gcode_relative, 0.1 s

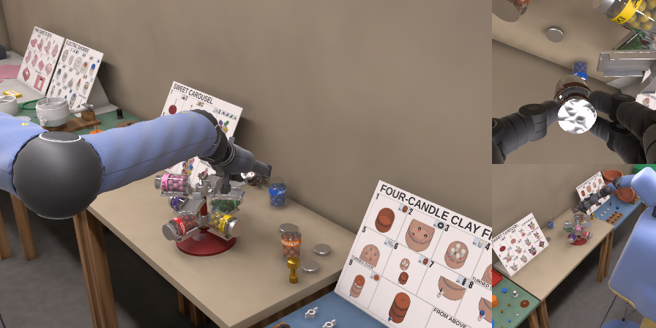R 784 -399 233, 66 43 -62, -56 83 -1, 28, tips 0 -26 176, 15 24 178, -15 26 178. Base. Camera -6 -1582 899, 50 76 -41, 82 -57 -5

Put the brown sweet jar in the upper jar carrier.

G91 G1 X-20.2 Y3.7 Z2.4 A2.3 B-3.4 C0.8 S13.4
